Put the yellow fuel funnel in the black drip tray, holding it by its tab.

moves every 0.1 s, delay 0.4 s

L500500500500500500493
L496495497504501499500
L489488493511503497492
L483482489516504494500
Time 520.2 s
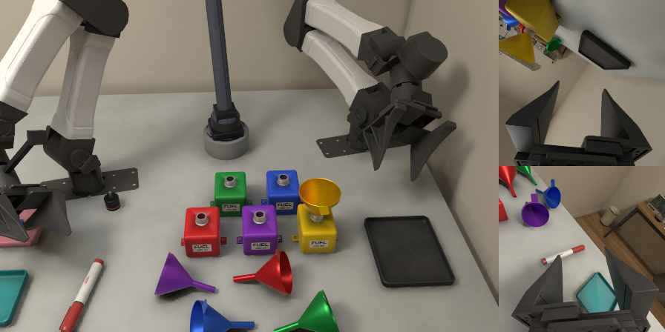C540 R425638377551544426457439434075 L568640417494536407591541510075

L481481487517505493492
L479485487518505494500
L476489487519506494493
L474492487519506494500
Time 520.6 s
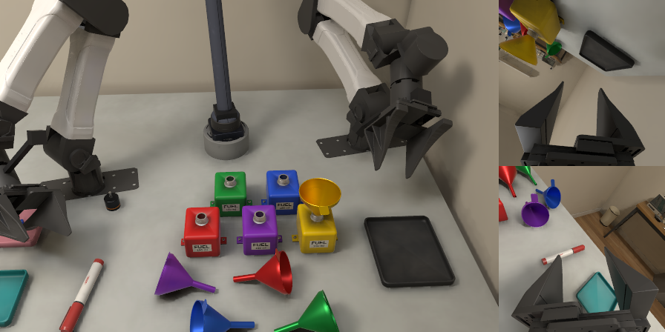C540 R425638377551544426457439434075 L564635413493550413593535512053

L474495486520505494494
L474497485519505494500
L473497484519505493500
L474498486518505493500
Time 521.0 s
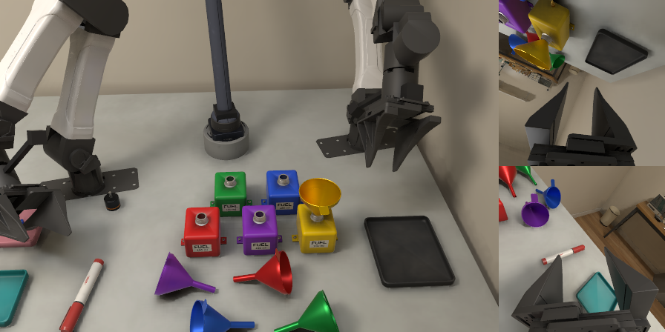C540 R425638377551544426457439434075 L556630408491567426596526512046

L475498486519505493500
L477499487519504494500
L478501487518504494500
L480503489518505493500
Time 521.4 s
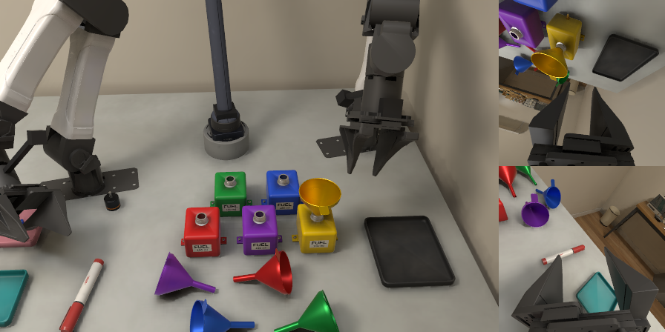C540 R425638377551544426457439434075 L545629401493584446598515511040

L483504490518505493500
L488503493514503494500
hold
hold
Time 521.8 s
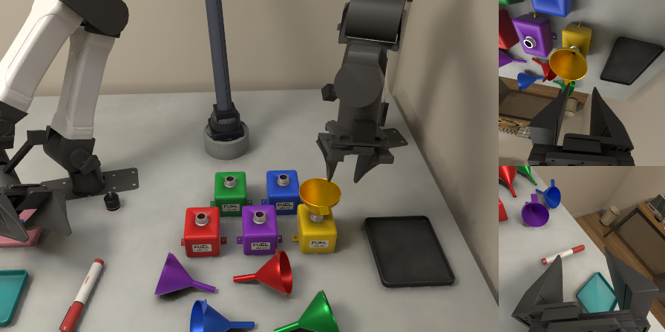C540 R425638377551544426457439434075 L535629395498596472600504506040

L500500500501500500500
hold
L499500500500500500497
L498505496503499500500
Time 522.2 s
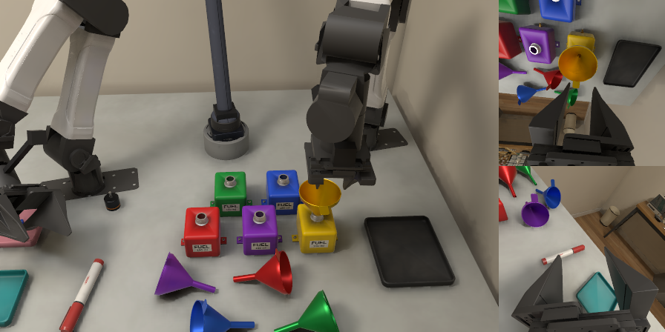C540 R425638377551544426456439434075 L533630394501598481600500504040

L496513490508497500496
L495518487512496500500
L496518487513495501497
L497516491511496501500
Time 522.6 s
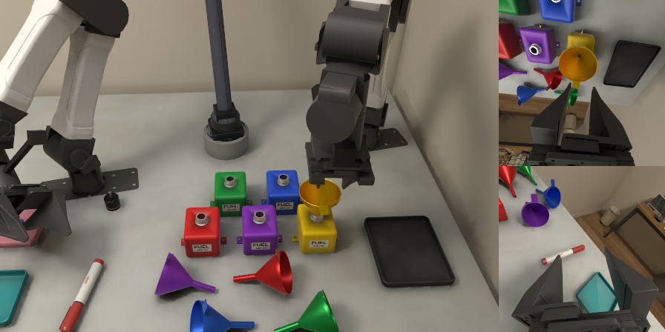C540 R425638377551544426457439434075 L533630393501598482600500505037

L498513495509496500500
L499510498507497500500
hold
hold
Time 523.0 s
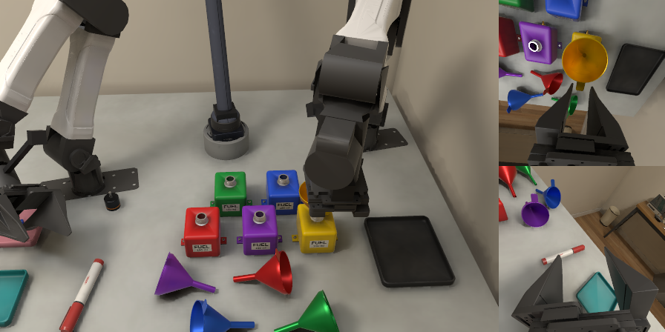C540 R425638377551544426456439434075 L531637388500600499599500510030

L500501499500500500470
hold
hold
hold
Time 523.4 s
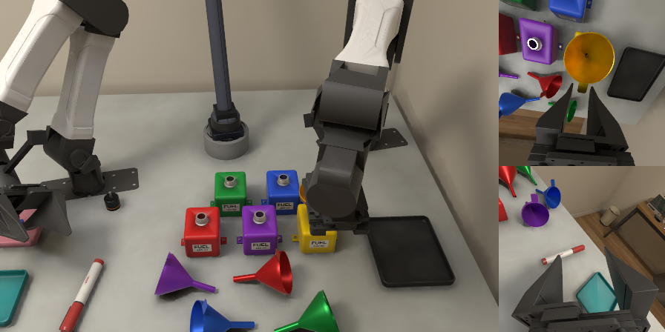C540 R425638377551544426457439434075 L531639388500600503599500512030

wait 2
L500491502497499500500
L500480504494499500500
L501468507490499500500
L502457511485500501500
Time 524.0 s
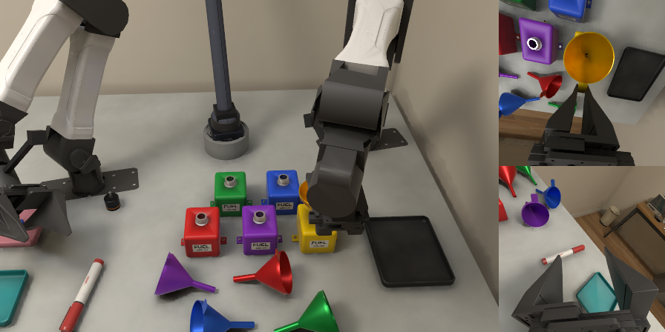C540 R425638377551544426457439434075 L531639388500600503599500512014

L507460512482500501500
L515472511482500500500
L524486508482500498500
L527495505482500498500
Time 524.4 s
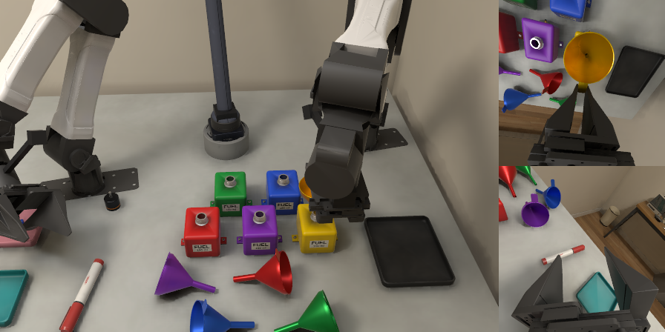C540 R425638377551544426457439434075 L531628391500599488599501512014

L530501501481500499500
L530502500480500500500
L529503500480500500500
L529505500480500499500
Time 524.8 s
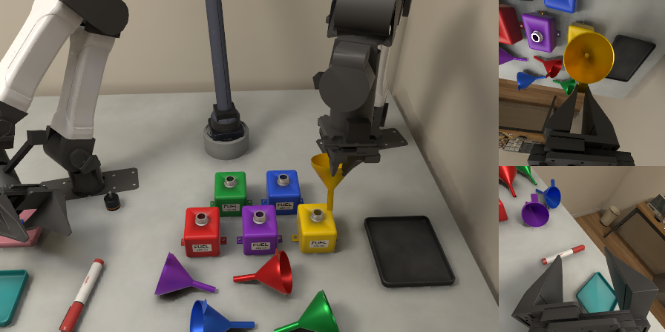C540 R425638377551544426457439434075 L539622393502594467599502512014

L528508500480501499500
L527510500480501499500
L527511499480500500500
L526513498480500500500
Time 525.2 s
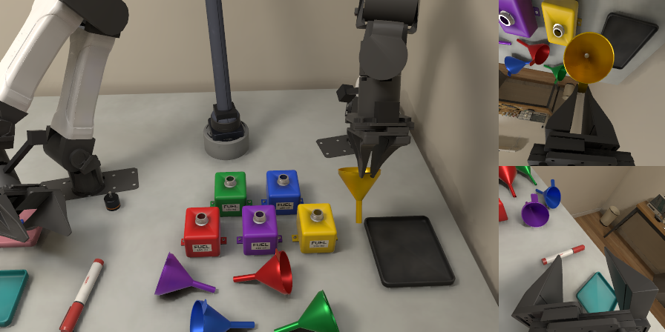C540 R425638377551544426457439434075 L550624393503582442599505511014

L525514498481500500500
L523516498480501500500
L520518498480501500500
L516520499481500499500
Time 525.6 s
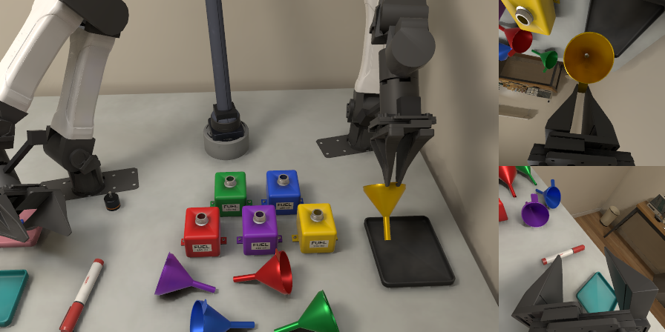C540 R425638377551544426457439434075 L561628393504563423599506510014

L509513499487500499500
hold
hold
hold
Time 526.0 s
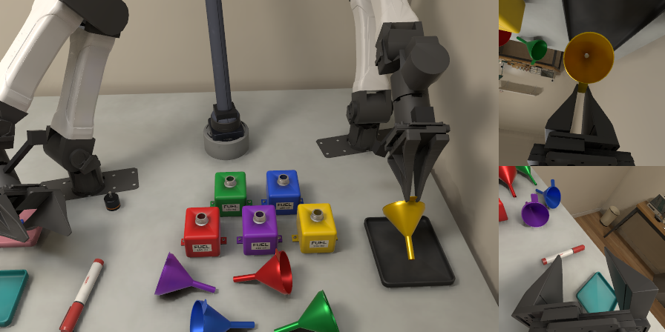C540 R425638377551544426457439434075 L570636393504541409599507508014

L502505503499499499500
L503512507499498499500
L503516507
L502512503499498499500
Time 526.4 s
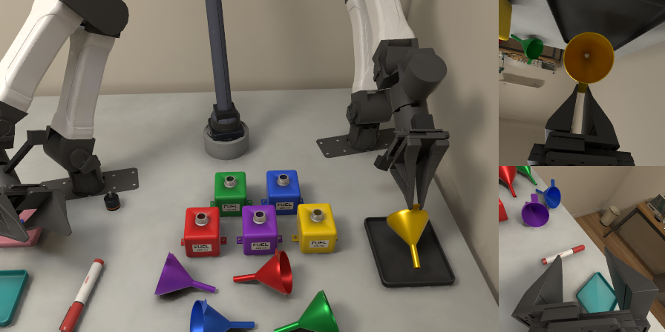C540 R425638377551544426457439434075 L570637393504537407599507507014

L501506500499499499500
hold
hold
L500501500500500500524
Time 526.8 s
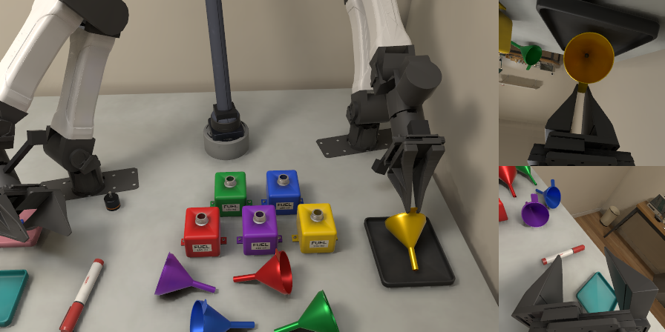C540 R425638377551544426457439434075 L571643396507537407599506510014

hold
hold
hold
L500500501501500500512
L500491506508500500500
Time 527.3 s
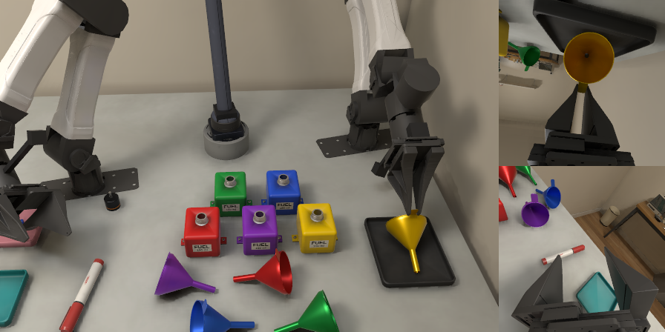C540 R425638377551544426457439434075 L571643396507537407599506510034

L500479512515500500513
L500465516518500501500
L500460519519500501512
L500459521520500500500
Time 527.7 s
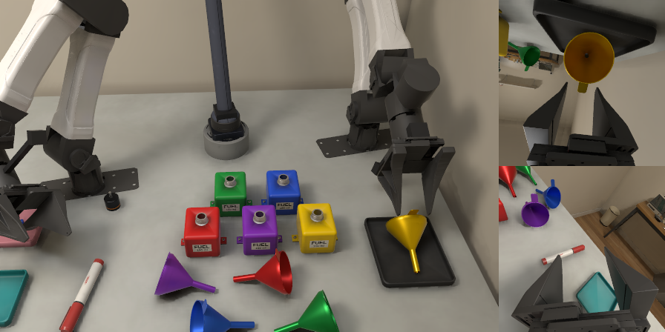C540 R425638377551544426457439434075 L571643396507538408599506510050

L500460520519500500500
L501473515513500500500
hold
hold
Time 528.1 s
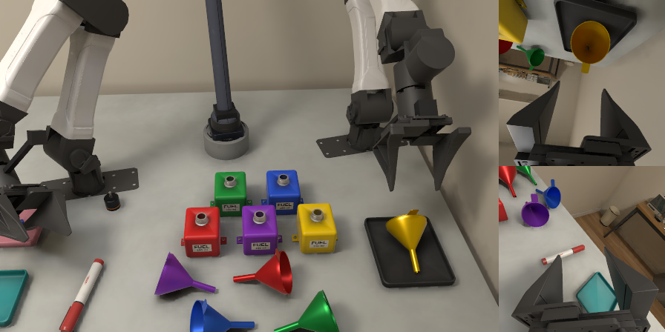C540 R425638377551544426457439434075 L571630402506560420599505511075

hold
hold
hold
hold
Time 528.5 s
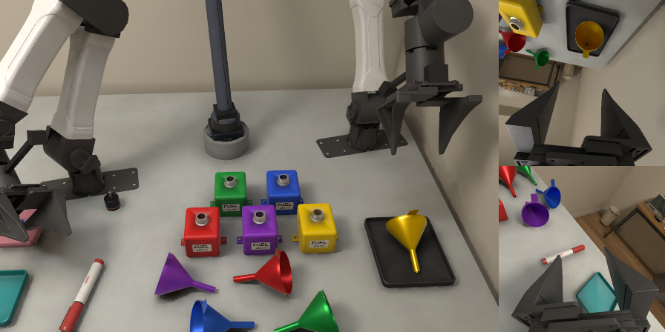C540 R425638377551544426457439434075 L571621406505571430599504511075

hold
hold
hold
hold
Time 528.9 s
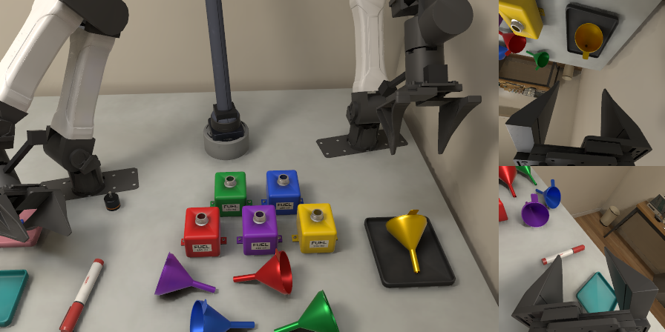C540 R425638377551544426457439434075 L571621406505571430599504511075

hold
hold
hold
hold
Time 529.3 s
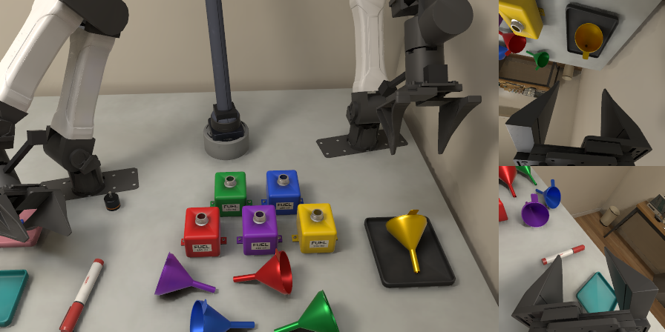C540 R425638377551544426457439434075 L571621406505571430599504511075

done
